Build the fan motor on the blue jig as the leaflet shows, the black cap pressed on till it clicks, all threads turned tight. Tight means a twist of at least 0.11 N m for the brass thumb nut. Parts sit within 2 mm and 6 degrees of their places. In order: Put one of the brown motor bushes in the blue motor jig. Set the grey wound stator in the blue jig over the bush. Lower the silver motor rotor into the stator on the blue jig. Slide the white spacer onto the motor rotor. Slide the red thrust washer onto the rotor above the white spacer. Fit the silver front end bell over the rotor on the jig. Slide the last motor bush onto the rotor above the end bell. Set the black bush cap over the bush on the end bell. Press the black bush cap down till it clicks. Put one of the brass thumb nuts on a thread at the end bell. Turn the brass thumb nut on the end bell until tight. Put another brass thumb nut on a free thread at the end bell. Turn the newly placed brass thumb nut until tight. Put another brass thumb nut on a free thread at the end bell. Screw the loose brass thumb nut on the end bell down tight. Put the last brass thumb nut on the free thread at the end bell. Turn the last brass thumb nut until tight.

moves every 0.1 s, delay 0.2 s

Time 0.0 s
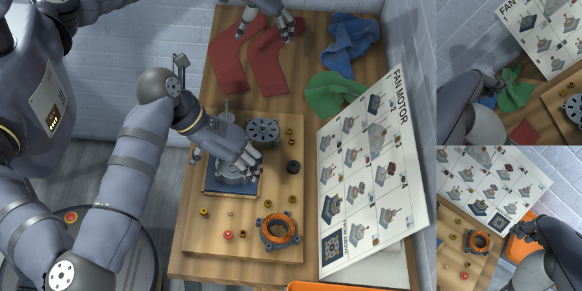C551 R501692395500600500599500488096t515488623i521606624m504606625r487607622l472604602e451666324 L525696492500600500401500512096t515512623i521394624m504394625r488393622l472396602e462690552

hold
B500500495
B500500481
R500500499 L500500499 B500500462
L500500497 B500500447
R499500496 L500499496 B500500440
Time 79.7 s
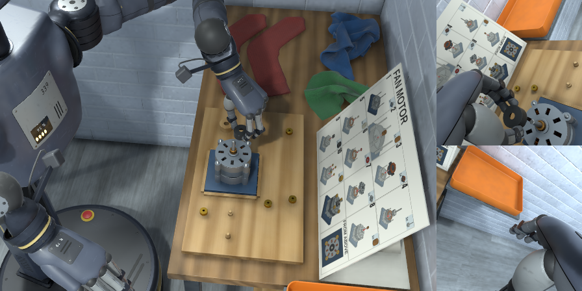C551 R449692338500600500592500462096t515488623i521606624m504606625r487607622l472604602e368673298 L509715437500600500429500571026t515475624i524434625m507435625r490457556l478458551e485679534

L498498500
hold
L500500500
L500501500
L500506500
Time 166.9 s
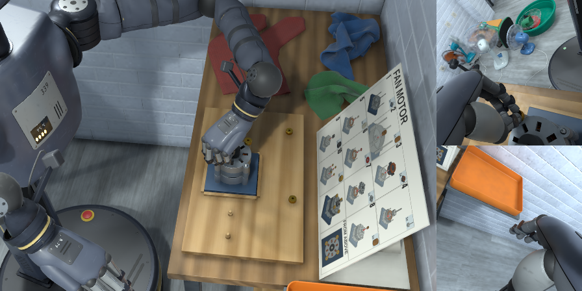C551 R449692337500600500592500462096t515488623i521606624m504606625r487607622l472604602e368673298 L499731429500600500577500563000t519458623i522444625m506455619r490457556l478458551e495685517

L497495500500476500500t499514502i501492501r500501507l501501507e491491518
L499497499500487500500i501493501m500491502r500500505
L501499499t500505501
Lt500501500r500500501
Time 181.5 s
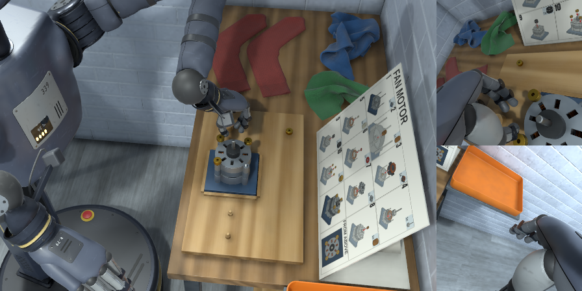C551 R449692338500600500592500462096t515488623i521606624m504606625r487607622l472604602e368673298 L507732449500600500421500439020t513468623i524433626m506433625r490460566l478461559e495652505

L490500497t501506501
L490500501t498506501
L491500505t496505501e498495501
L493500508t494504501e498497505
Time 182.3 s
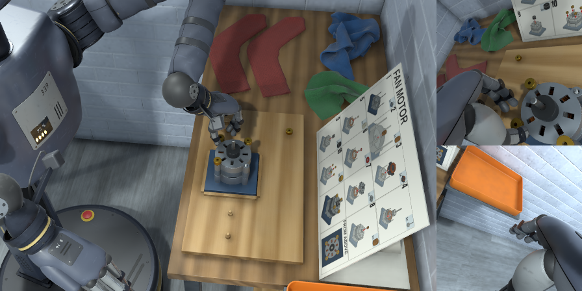C551 R448692337500600500592500461096t515488623i521606624m504606625r487607622l472604602e368673298 L502732449500600500421500439034t519482626i524433626m506433625r490460566l478461559e494651505

L510500504t497489498
L510500499t500492499
L509500495t503494500
L507499492t504497500
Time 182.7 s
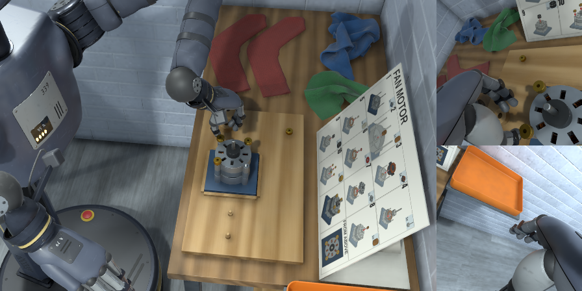C551 R449692338500600500592500462096t515488623i521606624m504606625r487607622l472604602e368673298 L504732452500600500421500439028t510476624i524433626m506433625r490460566l478461559e493651508

L504500490t506500501
L500501490t505503501
L496500492t504505501
L492500495t503506501
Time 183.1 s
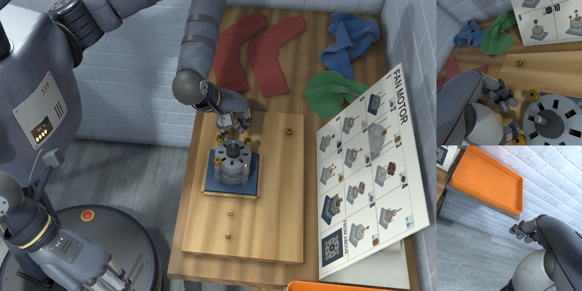C551 R449692338500600500592500462096t515488623i521606624m504606625r487607622l472604602e368673298 L507732448500600500421500439019t513467623i524433626m506433625r490460566l478461559e495651505

L490500497t501508502
L489500501t499510502
L489501505t496511502
L491501508t494510501
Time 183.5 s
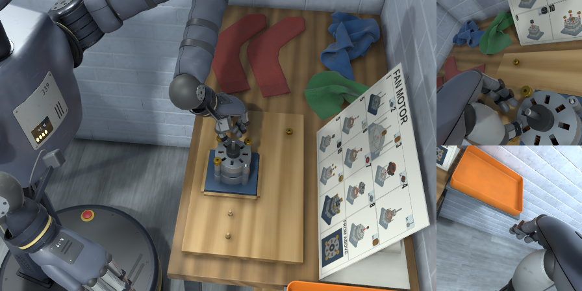C551 R449692338500600500592500462096t515488623i521606624m504606625r487607622l472604602e368673298 L505732446500600500421500439020t520468623i524433626m506433625r490460566l478461559e495651503

L494501511t492507501
L499500512t491502500
L503500511t492496499
L507500508t496493499
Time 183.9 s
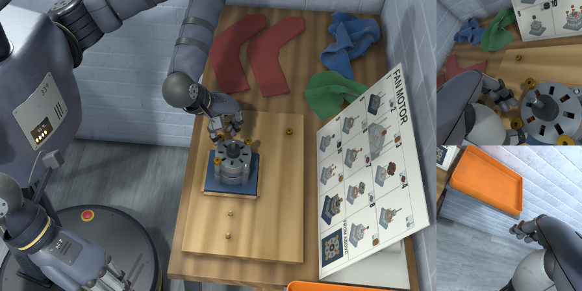C551 R449692337500600500592500461096t515488623i521606624m504606625r487607622l472604602e368673298 L502732448500600500421500439034t519482625i524433626m506433625r490460566l478461559e495651505

L509500503t499493499e498498504
L509500499t502493499e499496499
L509500495t504494499e501498496
L507500492t506495500e503502494
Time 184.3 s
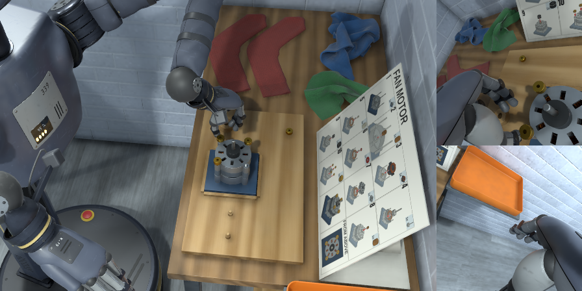C551 R449692338500600500592500462096t515488623i521606624m504606625r487607622l472604602e368673298 L504732452500600500421500439031t509478625i524433626m506433625r490460566l478461559e493651508

L505500490t508498501e503501491
L500500489t508501501
L496500490t507504501
L492500493t504505501
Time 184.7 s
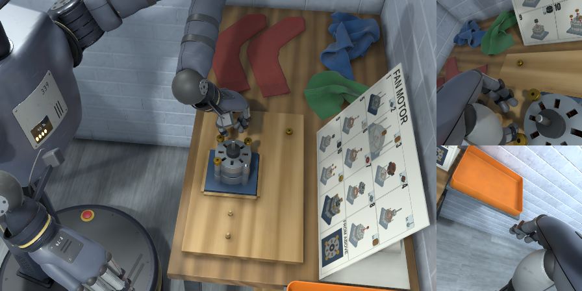C551 R449692338500600500592500462096t515488623i521606624m504606625r487607622l472604602e368673298 L507732449500600500421500439021t513468623i524433626m506433625r490460566l478461559e494651505

L490500496t502508502
L489500500t499507502
L488500501t497507501
L489500500t495506501
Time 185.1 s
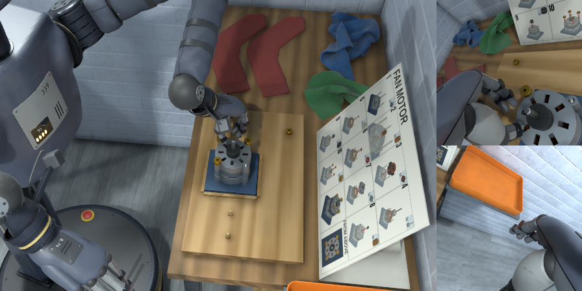C551 R449692338500600500592500461096t515488623i521606624m504606625r487607622l472604602e368673298 L504732446500600500421500439023t521471624i524433626m506433625r490460566l478461559e495651502

L492500499t493504500
L496500498t496500500
L498500499t498497499
L499500499
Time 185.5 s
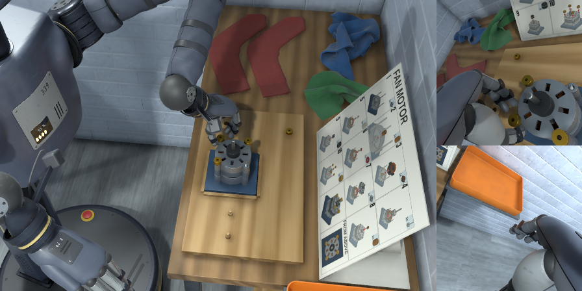C551 R449692338500600500592500462096t515488623i521606624m504606625r487607622l472604602e368673298 L500732446500600500421500439030t516477625i524433626m506433625r490460566l478461559e495651501

hold
hold
hold
L503501504
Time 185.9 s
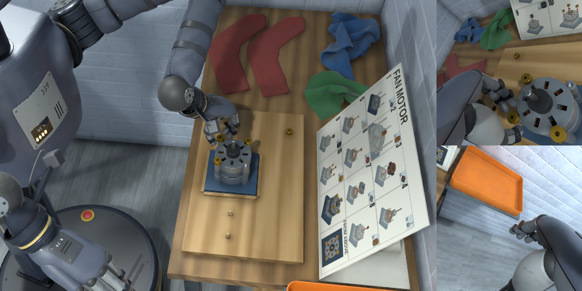C551 R449692338500600500592500462096t515488623i521606624m504606625r487607622l472604602e368673298 L500732445500600500421500439027t515474624i524433626m506433625r490460566l478461559e495651501

L506501507
L504500510
L502500511t500498500
L502500511t500495500
